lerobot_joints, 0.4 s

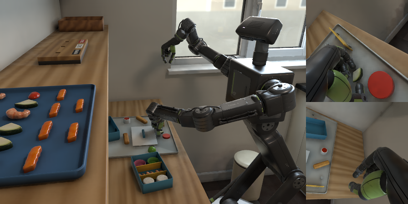R joints 121 71 -76 121 85 -111 69, 378 -334 374, 0 1 -100, 90 -43 0, 2, tips 15 35 124, 16 59 126, 7 44 74, -10 41 66, -21 39 59. L joints 71 -8 -89 48 108 -61 -65, 453 -173 0, -1 0 -100, 36 93 0, 19, tips 17 -24 107, 17 -70 107, 6 -44 75, -10 -40 66, -22 -39 59. Torso joints 449. Base. Camera 725 1058 740, -17 -90 -40, -98 18 0
{"right_j1.pos": 121.4, "right_j2.pos": 70.8, "right_j3.pos": -75.8, "right_j4.pos": 121.3, "right_j5.pos": 85.3, "right_j6.pos": -111.3, "right_j7.pos": 69.0, "right_grip.pos": 2, "right_thumb_x.pos": 15.1, "right_thumb_y.pos": 34.5, "right_thumb_z.pos": 124.3, "right_index_x.pos": 15.6, "right_index_y.pos": 59.3, "right_index_z.pos": 125.5, "right_middle_x.pos": 6.7, "right_middle_y.pos": 43.5, "right_middle_z.pos": 73.8, "right_ring_x.pos": -9.8, "right_ring_y.pos": 40.6, "right_ring_z.pos": 66.4, "right_little_x.pos": -21.4, "right_little_y.pos": 38.7, "right_little_z.pos": 59.3, "left_j1.pos": 71.4, "left_j2.pos": -8.1, "left_j3.pos": -89.0, "left_j4.pos": 48.4, "left_j5.pos": 107.7, "left_j6.pos": -61.4, "left_j7.pos": -64.8, "left_grip.pos": 19, "left_thumb_x.pos": 16.9, "left_thumb_y.pos": -23.5, "left_thumb_z.pos": 106.6, "left_index_x.pos": 17.1, "left_index_y.pos": -70.3, "left_index_z.pos": 107.3, "left_middle_x.pos": 6.3, "left_middle_y.pos": -43.9, "left_middle_z.pos": 74.6, "left_ring_x.pos": -9.9, "left_ring_y.pos": -40.3, "left_ring_z.pos": 65.9, "left_little_x.pos": -21.6, "left_little_y.pos": -39.5, "left_little_z.pos": 59.2, "t1.pos": 449.4, "forward.pos": 0.0, "left.pos": 0.0, "turn_left.pos": 0.0}

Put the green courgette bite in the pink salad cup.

{"right_j1.pos": 121.3, "right_j2.pos": 70.8, "right_j3.pos": -75.9, "right_j4.pos": 121.2, "right_j5.pos": 85.3, "right_j6.pos": -111.3, "right_j7.pos": 69.0, "right_grip.pos": 2, "right_thumb_x.pos": 15.2, "right_thumb_y.pos": 34.0, "right_thumb_z.pos": 124.5, "right_index_x.pos": 15.5, "right_index_y.pos": 59.2, "right_index_z.pos": 125.5, "right_middle_x.pos": 6.7, "right_middle_y.pos": 43.5, "right_middle_z.pos": 73.9, "right_ring_x.pos": -9.8, "right_ring_y.pos": 40.6, "right_ring_z.pos": 66.5, "right_little_x.pos": -21.2, "right_little_y.pos": 38.7, "right_little_z.pos": 59.3, "left_j1.pos": 71.2, "left_j2.pos": -8.5, "left_j3.pos": -88.9, "left_j4.pos": 47.8, "left_j5.pos": 107.7, "left_j6.pos": -61.4, "left_j7.pos": -65.2, "left_grip.pos": 12, "left_thumb_x.pos": 17.2, "left_thumb_y.pos": -28.8, "left_thumb_z.pos": 105.8, "left_index_x.pos": 16.8, "left_index_y.pos": -65.0, "left_index_z.pos": 107.8, "left_middle_x.pos": 6.3, "left_middle_y.pos": -43.9, "left_middle_z.pos": 74.7, "left_ring_x.pos": -9.9, "left_ring_y.pos": -40.3, "left_ring_z.pos": 66.2, "left_little_x.pos": -20.9, "left_little_y.pos": -39.1, "left_little_z.pos": 58.4, "t1.pos": 449.3, "forward.pos": -0.1, "left.pos": 0.0, "turn_left.pos": 0.0}
